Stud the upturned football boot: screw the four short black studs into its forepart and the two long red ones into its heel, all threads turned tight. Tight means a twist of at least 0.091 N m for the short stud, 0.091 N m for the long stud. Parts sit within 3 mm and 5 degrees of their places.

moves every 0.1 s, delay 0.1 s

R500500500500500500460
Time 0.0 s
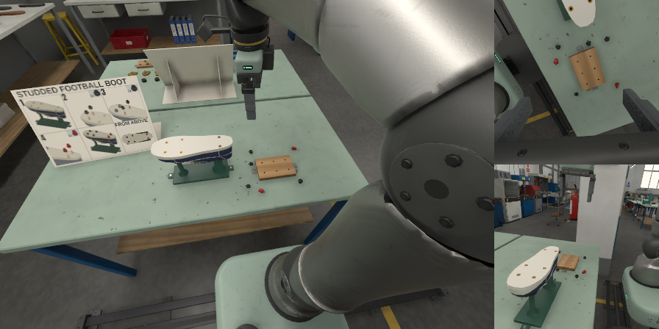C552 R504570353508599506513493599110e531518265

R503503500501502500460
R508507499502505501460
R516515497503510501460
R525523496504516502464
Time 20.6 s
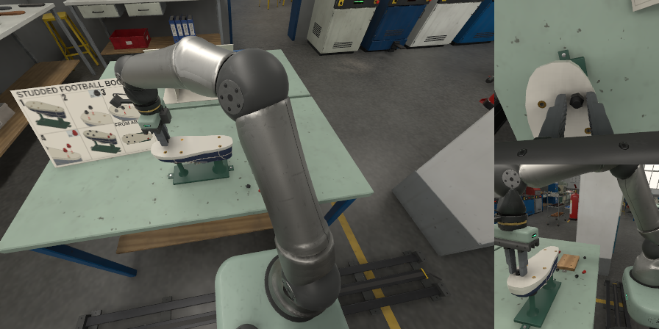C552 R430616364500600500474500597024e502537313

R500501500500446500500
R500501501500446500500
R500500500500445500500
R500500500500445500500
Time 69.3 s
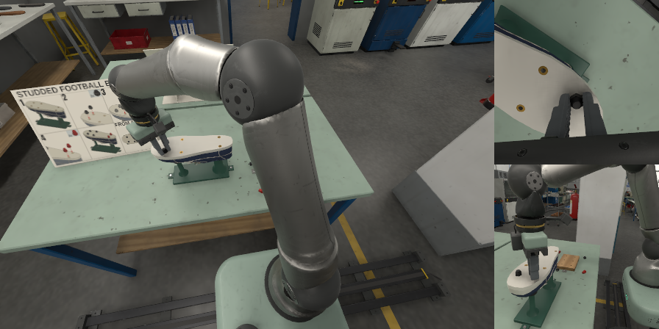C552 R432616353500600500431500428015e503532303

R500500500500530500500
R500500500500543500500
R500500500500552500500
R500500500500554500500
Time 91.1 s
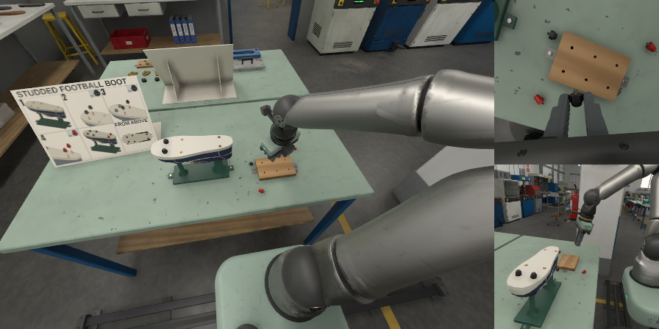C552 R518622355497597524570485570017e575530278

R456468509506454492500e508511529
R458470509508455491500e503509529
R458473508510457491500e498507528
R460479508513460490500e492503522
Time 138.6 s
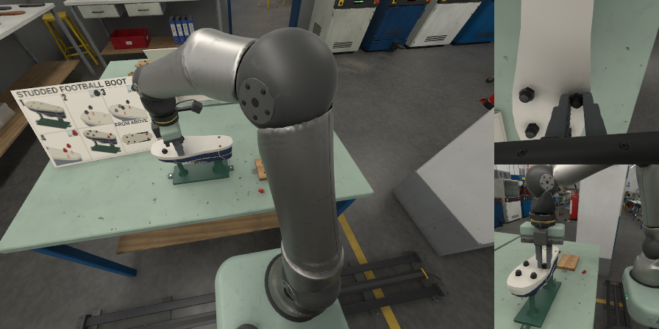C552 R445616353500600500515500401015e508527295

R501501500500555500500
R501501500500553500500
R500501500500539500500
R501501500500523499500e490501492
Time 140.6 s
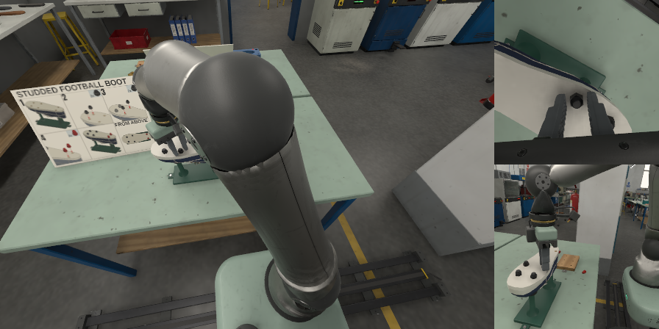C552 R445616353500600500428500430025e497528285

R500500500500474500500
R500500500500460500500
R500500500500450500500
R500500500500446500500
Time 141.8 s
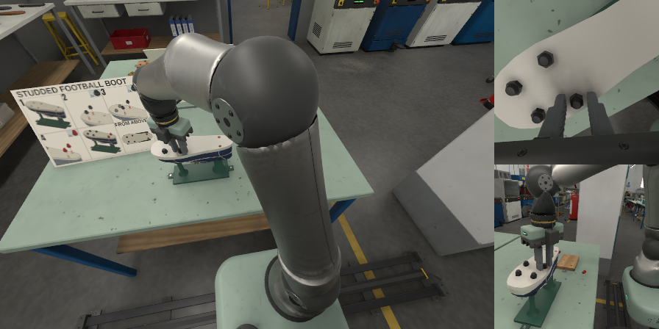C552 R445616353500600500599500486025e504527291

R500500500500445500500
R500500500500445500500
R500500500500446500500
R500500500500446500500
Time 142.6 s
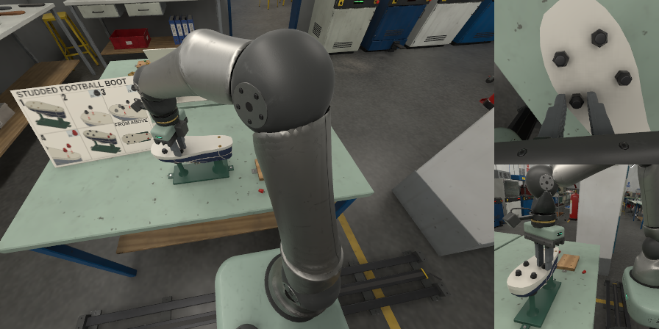C552 R445616353499600500504500600025e508527295

R500500500500446500500
R501500500500445500500
R501500500500445500500e502501503
R500500500500446500500
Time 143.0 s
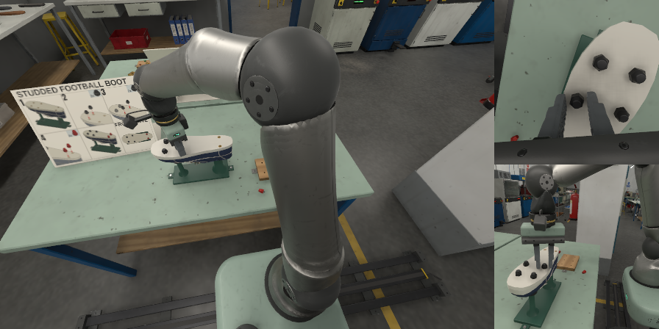C552 R445616353500600499429500570025e510527297

R499500500500446500500
R500500501500445500500
R500500500500445500500
R500500500500445500500
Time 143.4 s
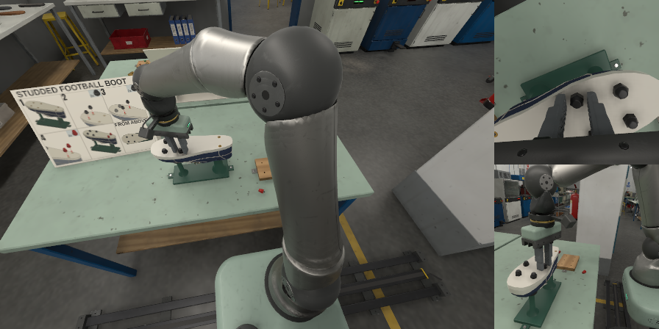C552 R445616353501600499400501495025e512528300

R500500500500448500500
R500500500500457500500
R500500500500468500500
R500500500500483501500
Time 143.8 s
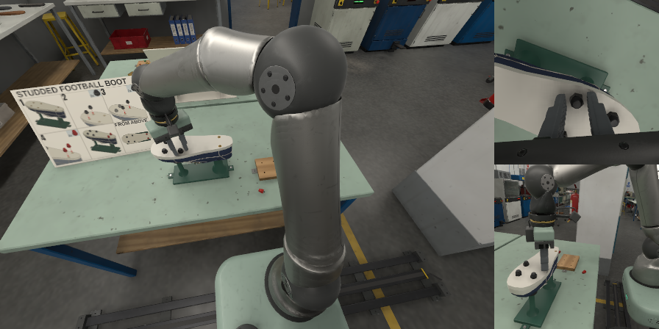C552 R445616353501600500424501435025e514528302

hold
hold
hold
R500500500500500500475
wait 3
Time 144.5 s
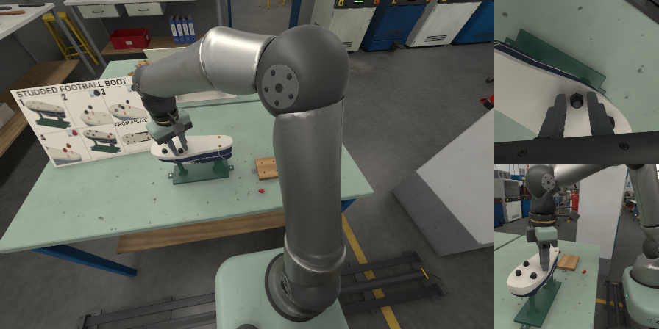C552 R445616353500600500428500431025e514528302

hold
hold
R500500500500503500500
R500500500500513500500
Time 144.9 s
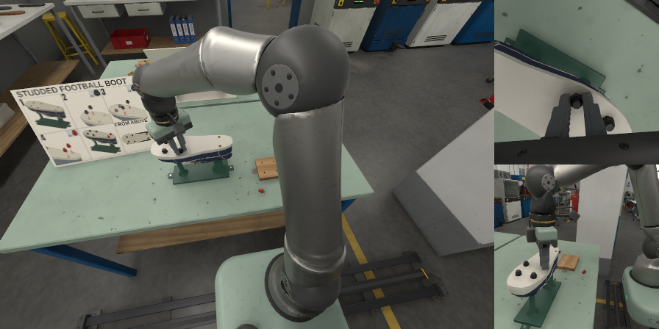C552 R445616353500600500427500432015e514528302

R500500500500525500500
R500500500500539500500
R500500500500550500500
R500500500500554500500
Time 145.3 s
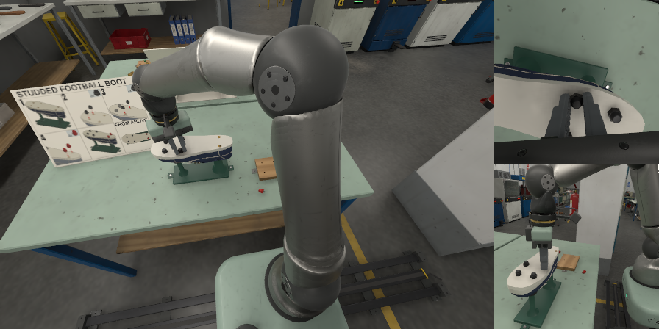C552 R445616353500600500404500471015e513528300

R500500500500554500500
R500500500500554499500
R500500500500555500500
R500500500500555500500
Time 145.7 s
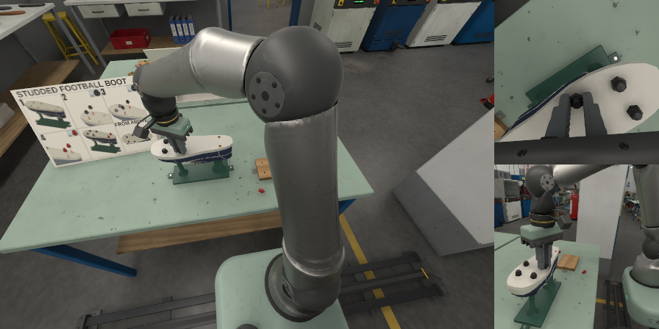C552 R445616353500600500414500551015e510527298

R500500500500555500500
R500500500500555500500
R500501500500555500500
R500501500500554500500
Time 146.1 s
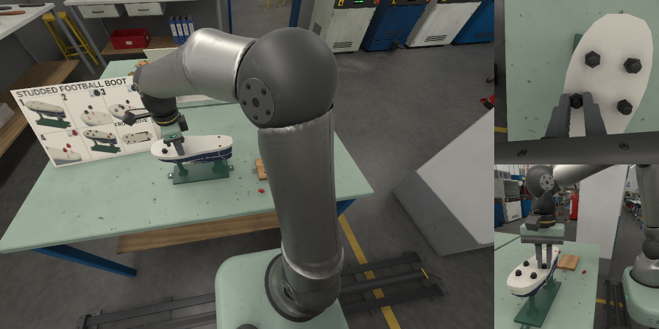C552 R445616353500600500481500598015e508527295

R500501500499554500500
R500501500499555500500
R500501500500555500500
R500501500500555500500
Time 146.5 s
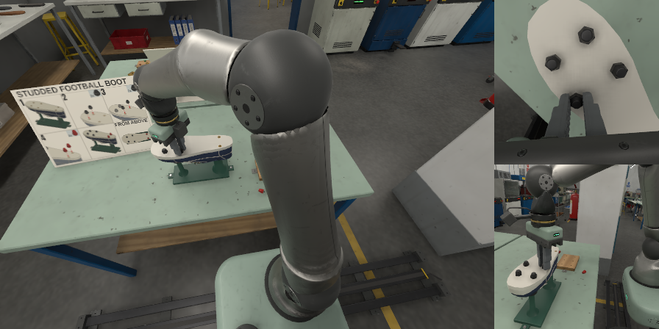C552 R445616353500600500560500580015e506527293

R500501500500555500500
R500501500500554500500
R500501500500554500500
R500501500500555500500
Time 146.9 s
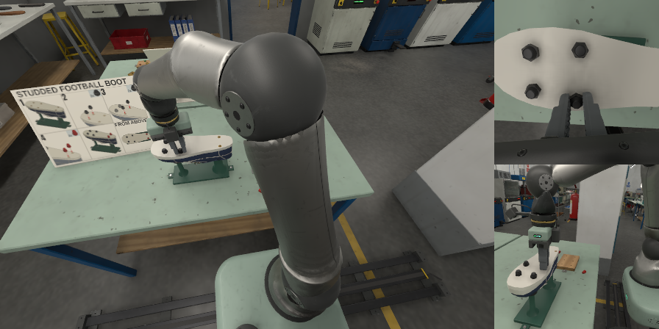C552 R445616353500600500600500510015e504527291

R500501500500555500500
R500501500500555500500e492500493
R500501500500555500500
R500501500500554500500
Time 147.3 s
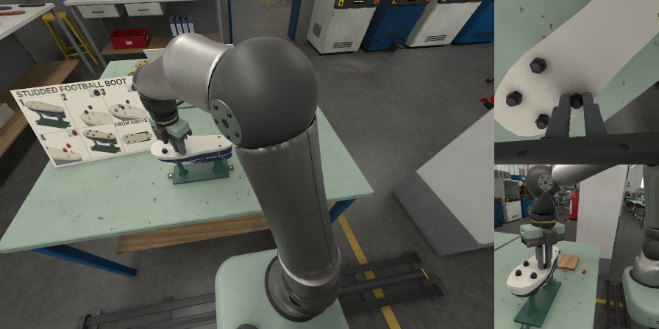C552 R445616353500600500574500433015e501527289

R500501500500554500500
R500501500500555500500
R500501500500555500500
R500501500500554500500
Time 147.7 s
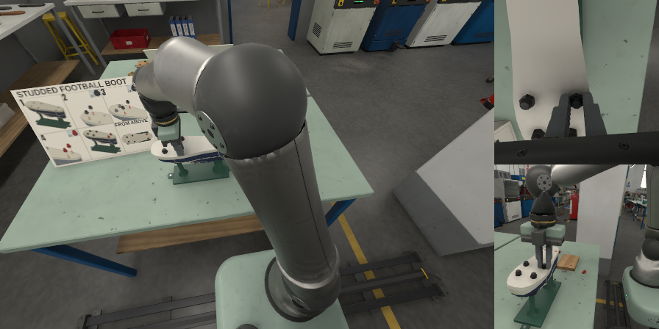C552 R445616353500600500500500400015e499527287

R500501500500552500500
R500501500500544500500
R500501500500532500500
R500501500500517500500
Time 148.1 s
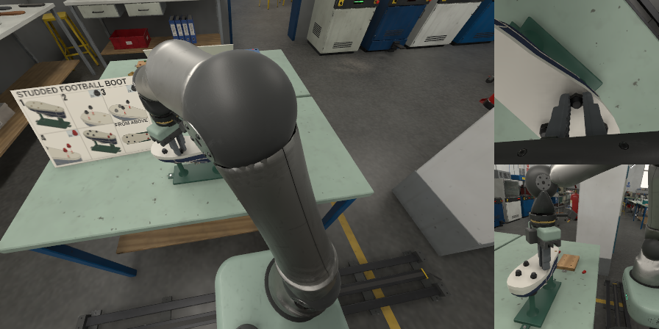C552 R445616353500600500434500425015e497528285

hold
hold
R500501500500500500510
hold
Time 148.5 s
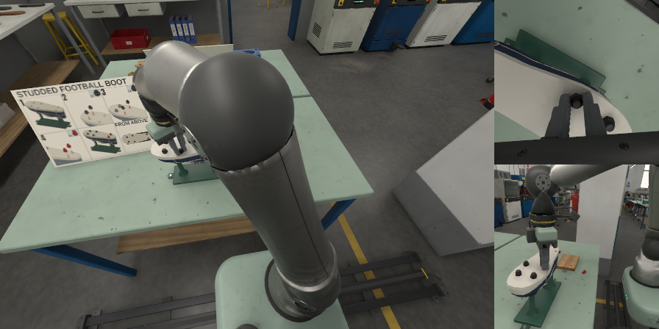C552 R445616353500600500427500431015e497528285

hold
hold
R500499500500497500500
R500499500500487500500
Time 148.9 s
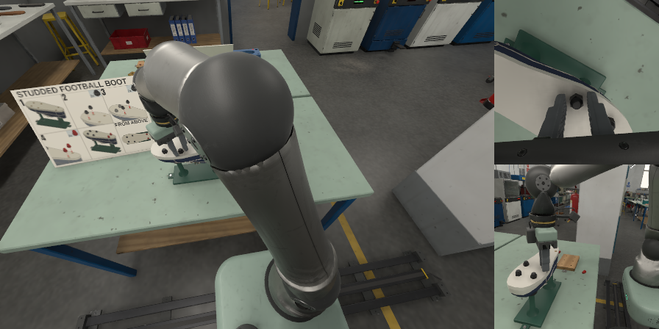C552 R445617353500600500428500431025e497528285

R500500500500474500500
R500500500500460500500
R501500501500450500500
R501500501500447500500
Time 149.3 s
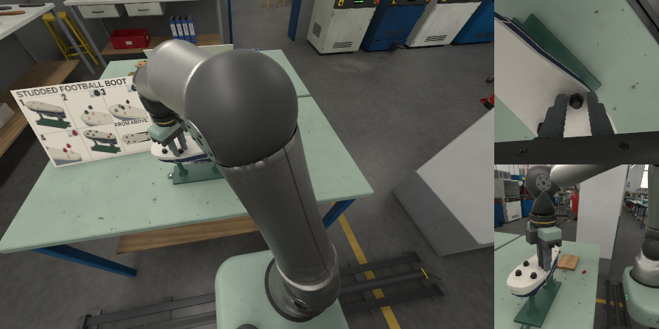C552 R445616353500600500467500406025e499527287

R500500500500446500500
R499500500500445500500
R500500500500445500500
R500500500500445500500
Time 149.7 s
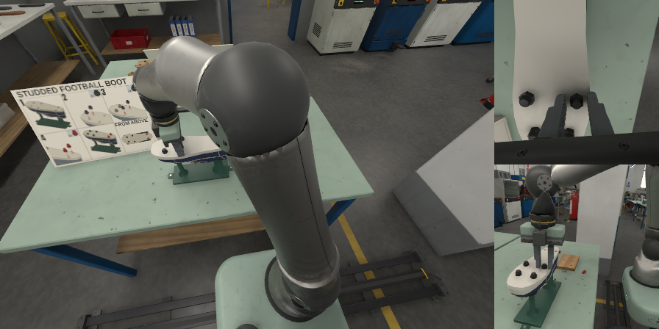C552 R445616353500600500547500412025e501527289

R500500499500446500500
R500500500500446500500
R500500500500445500500
R500500500500445500500
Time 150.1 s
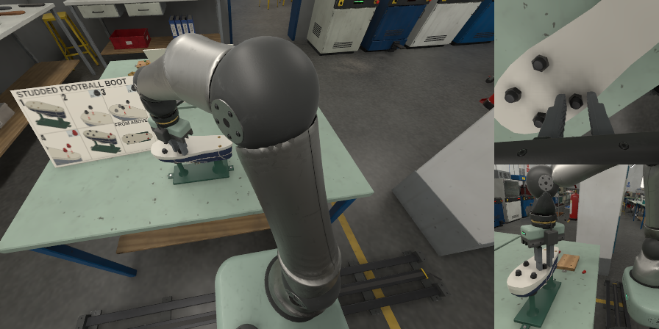C552 R445617353500600501597500476025e504527291

R500500500500445500500
R500500501500446500500
R500500500500446500500
R500500500500445500500
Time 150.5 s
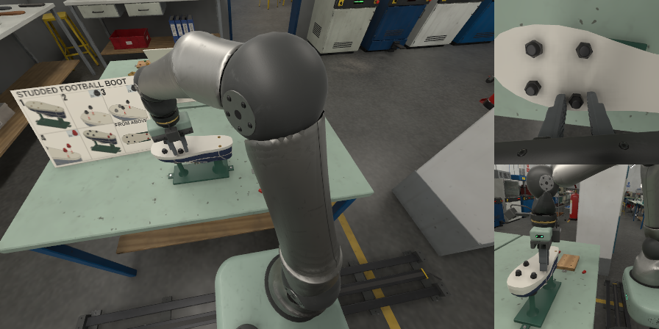C552 R445617353499600500583500555025e506527293

R500500500500445500500
R500500500500445500500
R500500500500445500500e501501503
R500500500500446500500
